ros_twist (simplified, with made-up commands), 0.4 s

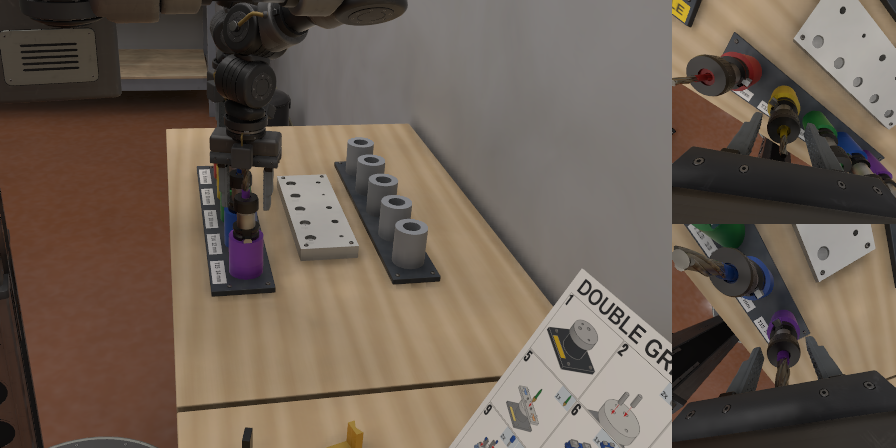R 329 -94 152, 1 0 -100, 91 -42 1, 59. L 372 202 153, 0 0 -100, 29 -96 0, 59. Base. Camera 42 -1226 738, 33 82 -47, 94 -34 6

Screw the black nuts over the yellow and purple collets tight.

right_twist: {linear: {x: -0.001, y: 0.002, z: 0.000}, angular: {x: 0.00, y: 0.00, z: 2.24}}
right_gripper: {position: 0.059}
left_twist: {linear: {x: 0.001, y: 0.000, z: 0.000}, angular: {x: -0.01, y: -0.01, z: 2.24}}
left_gripper: {position: 0.059}
cmd_vel: {linear: {x: 0.000, y: 0.000}, angular: {z: 0.000}}
